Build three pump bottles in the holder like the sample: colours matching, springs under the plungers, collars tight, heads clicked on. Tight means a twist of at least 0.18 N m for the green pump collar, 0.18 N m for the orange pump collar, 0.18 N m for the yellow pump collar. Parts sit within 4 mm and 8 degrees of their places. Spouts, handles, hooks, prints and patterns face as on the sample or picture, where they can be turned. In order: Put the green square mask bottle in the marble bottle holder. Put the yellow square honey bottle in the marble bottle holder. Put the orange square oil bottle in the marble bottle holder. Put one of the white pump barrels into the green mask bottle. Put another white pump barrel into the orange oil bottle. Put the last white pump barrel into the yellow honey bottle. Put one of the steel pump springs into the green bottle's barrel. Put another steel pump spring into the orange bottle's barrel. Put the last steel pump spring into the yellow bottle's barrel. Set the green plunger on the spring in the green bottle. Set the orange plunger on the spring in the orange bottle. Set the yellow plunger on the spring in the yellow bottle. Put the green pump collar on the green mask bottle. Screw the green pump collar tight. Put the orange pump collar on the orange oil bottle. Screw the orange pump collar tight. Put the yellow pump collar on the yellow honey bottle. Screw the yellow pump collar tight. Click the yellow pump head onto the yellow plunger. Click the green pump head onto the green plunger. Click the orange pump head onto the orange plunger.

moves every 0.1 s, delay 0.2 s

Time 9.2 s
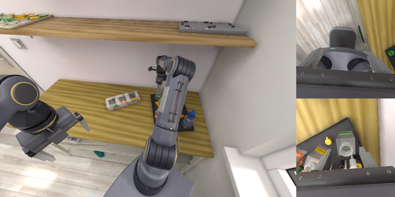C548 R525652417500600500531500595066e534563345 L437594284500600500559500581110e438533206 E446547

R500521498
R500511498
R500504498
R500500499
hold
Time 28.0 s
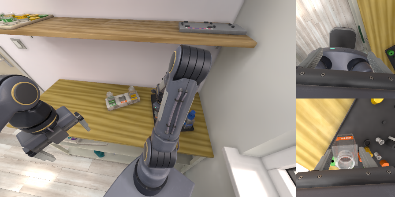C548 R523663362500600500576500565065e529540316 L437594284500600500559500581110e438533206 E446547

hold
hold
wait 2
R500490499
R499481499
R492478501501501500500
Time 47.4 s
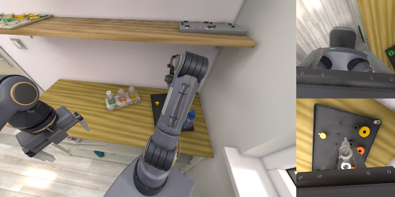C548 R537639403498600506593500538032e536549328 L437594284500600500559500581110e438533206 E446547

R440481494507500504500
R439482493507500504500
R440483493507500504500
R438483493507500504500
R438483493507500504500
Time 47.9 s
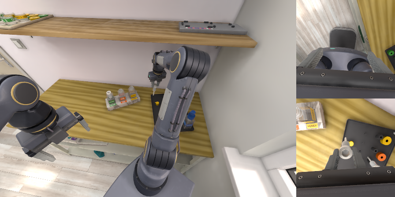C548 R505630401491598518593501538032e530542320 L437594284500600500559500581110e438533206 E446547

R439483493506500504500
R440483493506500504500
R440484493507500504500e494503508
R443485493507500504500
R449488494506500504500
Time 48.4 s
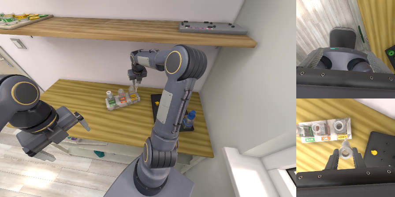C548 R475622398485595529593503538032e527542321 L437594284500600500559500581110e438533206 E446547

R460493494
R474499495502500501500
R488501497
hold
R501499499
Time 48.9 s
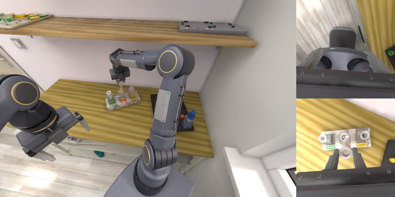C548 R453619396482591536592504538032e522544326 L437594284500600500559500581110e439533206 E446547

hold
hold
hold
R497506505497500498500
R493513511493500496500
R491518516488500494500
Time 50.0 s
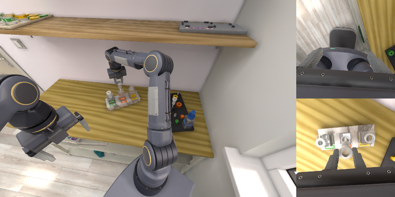C548 R448630405494599510593501537032e506561347 L437594284500600500559500581110e438533206 E446547

R500513501497500498500
R500516499
R501522498
R501527499
R500521499
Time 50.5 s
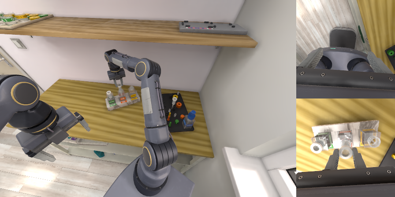C548 R447641407500600500593500538032e501568352 L437594284500600500559500581110e438533206 E446547

R500512499e501507505
R500505498
hold
hold
hold
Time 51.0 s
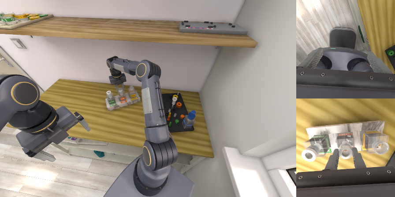C548 R447647407499600500593500537032e502571353 L437594284500600500559500581110e438533206 E446547

R500499499500500500513
hold
hold
hold
hold
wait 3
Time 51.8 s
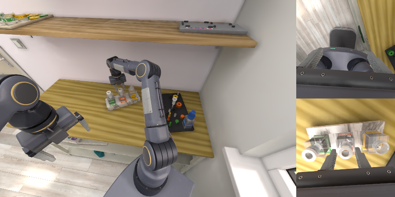C548 R447647407500600500593500537045e502571353 L437594284500600500559500581110e438533206 E446547

R503490498
R507482497
R518480495
R532484493
R547490490
R557496488
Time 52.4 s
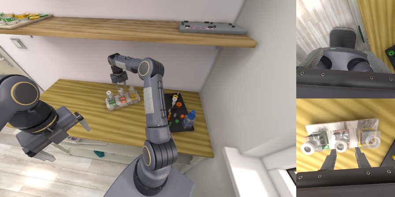C548 R455641406499600500593500537045e508565350 L437594284500600500559500581110e439533206 E446547

R560500487
R562502487
R562502487
R562502487e526486478
R563502487
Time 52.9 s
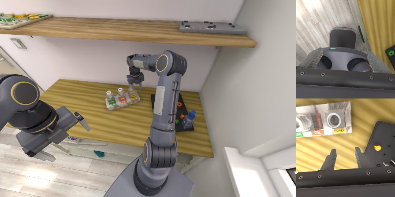C548 R487641400499600501593501538045e526553337 L437594284500600500559500581110e438533206 E446547

R561502487
R562502487
R561503488
R563504487
R562504487500500499500
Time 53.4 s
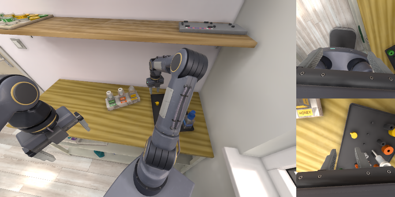C548 R520643393499600500593501538045e535547326 L437594284500600500559500581110e438533206 E446547

R558504488
R554505489
R541505491
R526505494
R513503496
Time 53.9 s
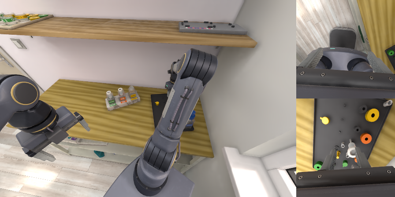C548 R550646388500600500593500538045e538546322 L437594284500600500559500581110e438533206 E446547

hold
hold
R499499499
hold
hold
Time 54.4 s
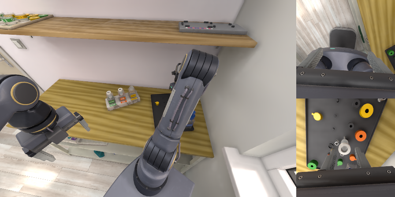C548 R552647387500600500593500538045e539546322 L437594284500600500559500581110e438533206 E446547

R499505497
R498511496
R499513497
R500511498e506505504
R500506499
hold
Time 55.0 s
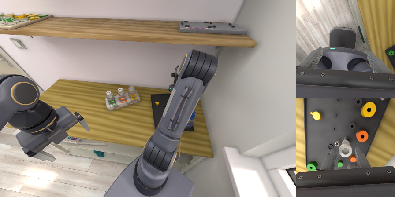C548 R552651386500600500593500538045e540547324 L437594284500600500559500581110e438533206 E446547

hold
R500498498500500500484
hold
hold
hold
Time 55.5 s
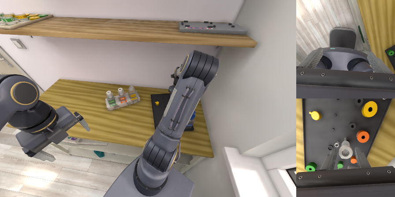C548 R551652386500600500593500538044e540547324 L437594284500600500559500581110e438533206 E446547

hold
hold
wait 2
R500491499
R499483499
R492478500501500500500
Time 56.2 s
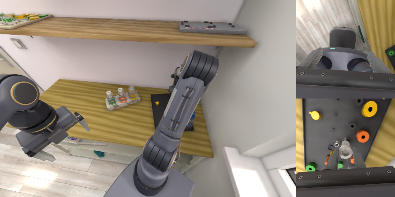C548 R551650386500600500593500537032e540547323 L437594284500600500559500581110e438533206 E446547

R482476502502500501500
R469475505504500502500
R456474508506500502500
R448475510508500503500
R444476511509500503500
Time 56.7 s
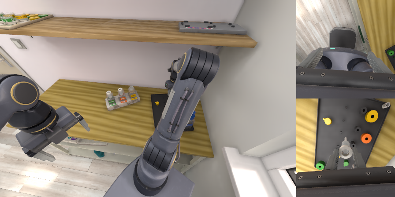C548 R539639389498600506593499537032e535542317 L437594284500600500559500581110e438533206 E446547

R443479510509500503500
R443480511509500503500
R444481511508500504500
R442480511509500504500
R443481511509500503500
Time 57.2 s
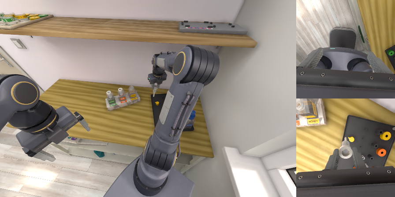C548 R505627396492597523593499537032e531540313 L437594284500600500559500581110e438533206 E446547

R442480511509500503500
R446482510508500503500
R451486508508500503500
R463492506e497507516
R476498503503500501500e499506514
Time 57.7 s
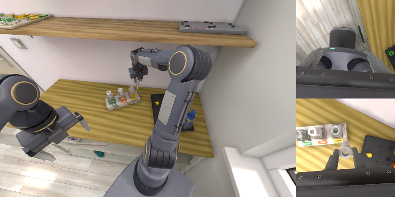C548 R479619402488592536593498537032e529542319 L437594284500600500559500581110e438533206 E446547

R490500501
R497500499
hold
hold
hold
hold
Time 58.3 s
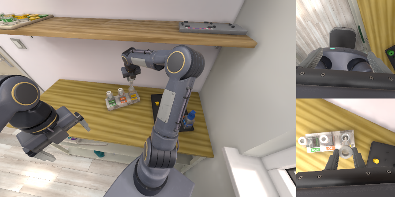C548 R472619403487591539593497537032e529544323 L437594284500600500559500581110e438533206 E446547

hold
R501498498
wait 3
R498506504496500499500
R495513511492500497500
R493518518487500496500
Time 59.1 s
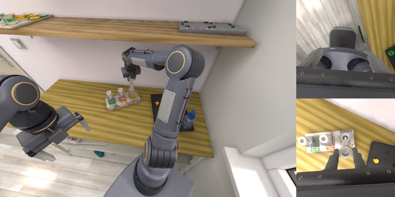C548 R472620405488593535593498537032e528545325 L437594285500600500559500581110e438533206 E446547

R493519520484500495500
R494520518482500494500
R495520514482500494500
R497517508487500496500
R498515504492500497500
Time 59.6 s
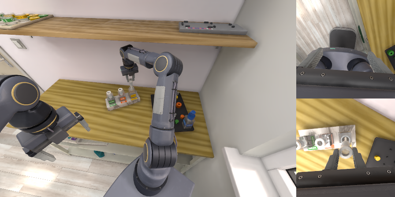C548 R468632414498600505593500537032e518562348 L437594284500600500559500581110e438533206 E446547

R500513501
R500516499
R501522499
R500527499
R500521499
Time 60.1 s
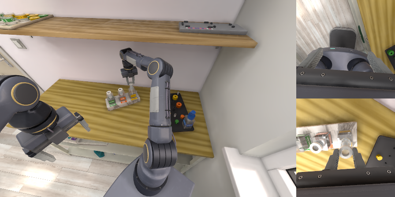C548 R468640415500600500593500537032e515569353 L437594284500600500559500581110e438533206 E446547

R500512498
R501505498
hold
hold
R500499499
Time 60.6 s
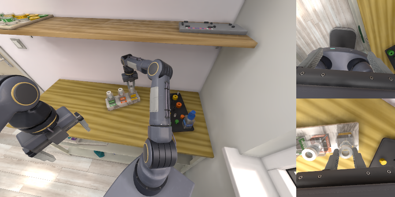C548 R468647415499600500593500537032e515571354 L437594284500600500559500581110e438533206 E446547

R500499499500500500513
hold
hold
hold
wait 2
R503490497
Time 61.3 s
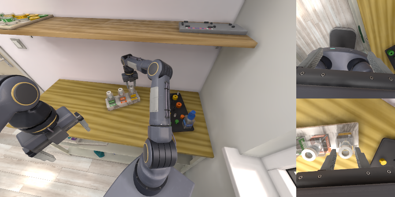C548 R468647415499600500593500537045e515571354 L437594284500600500559500581110e438533206 E446547

R507483495500499500483
R518484490500495500500
R530493485500491500500e525486488
R542503480500486500500e533484483
R549511477500483500500e534483480
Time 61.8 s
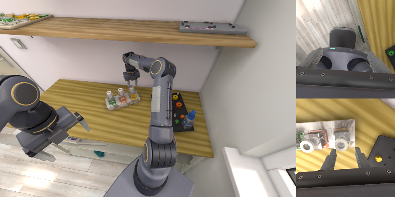C548 R476642412500600500590500543031e521566350 L437594284500600500559500581110e439533206 E446547

R550515475500482500500e531484478
R551516474500481500500
R551517474500481500500
R551516475500481500500
R552517475500481499500
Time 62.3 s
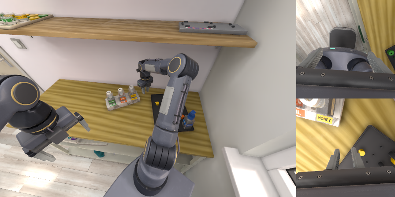C548 R505652398499600500568500573028e537557338 L437594284500600500559500581110e438533206 E446547

R550517475500481499500
R550517476500481500500e517496483
R550517476499482500500e518498485
R549518476500482500500e516499487
R544518478500483500500e515500490
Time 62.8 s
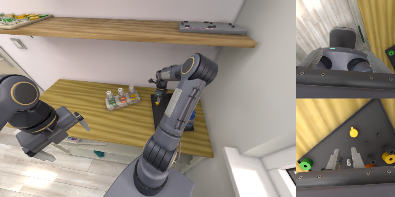C548 R530660386500600500542500591028e546553327 L437594284500600500559500581110e438533206 E446547

R533515483500489499500e512503494
R521511489500494499500
R510506495
R504502497500499500500
hold
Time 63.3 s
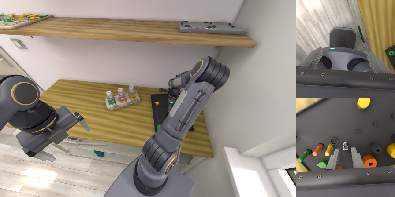C548 R545668379500600500525500597028e552554324 L437594284500600500559500581110e438533206 E446547

R499499499
hold
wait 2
R499499500
hold
hold
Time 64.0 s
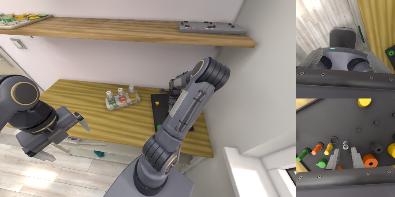C548 R545668379500600500524500597028e552554324 L437594284500600500559500581110e438533206 E446547

hold
R500508498
R500517498
R500520499
R500515499
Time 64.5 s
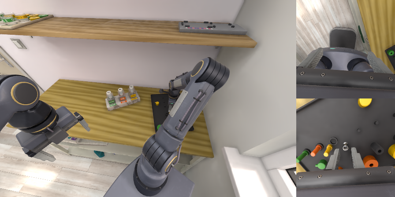C548 R545672379500600500524500597028e553556326 L437594284500600500559500581110e438533206 E446547

R500507499
hold
R500499499
R500499499500500500484
hold
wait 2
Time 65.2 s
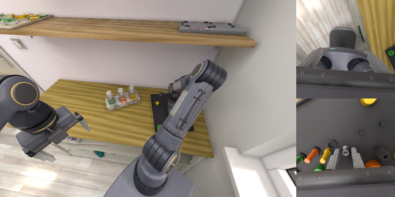C548 R545676379500600500524500597028e554558329 L437594284500600500559500581110e438533206 E446547

hold
hold
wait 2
R500490499
R498481499
R490479500
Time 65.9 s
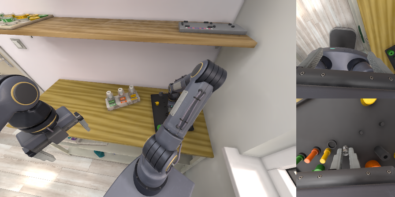C548 R545675379500600500524500597015e553558328 L437594284500600500559500581110e438533206 E446547

R479481502
R463482505
R449480508
R441479509
R438479509e486501511
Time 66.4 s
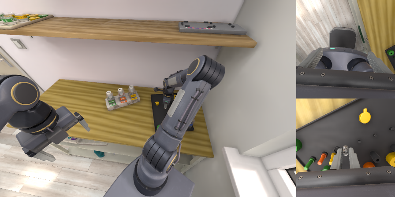C548 R529665382500600500524500597015e546552327 L437594284500600500559500581110e438533206 E446547

R437480509e487505515
R436480509e485507518
R434480510
R436481509
R437482509
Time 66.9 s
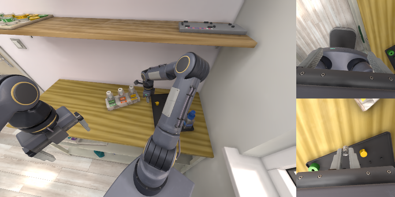C548 R495654388500600500524500597015e537555336 L437594284500600500559500581110e438533206 E446547

R437482509
R435481509
R437481509e464520523
R436481509e458522522
R437482509e453522517
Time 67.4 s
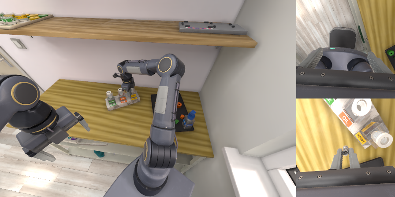C548 R460644393500600499524501597015e520563348 L437594284500600500559500581110e438533206 E446547

R438483509e448522512
R442486508e446523508
R457492505e458519503
R472498503
R488500502
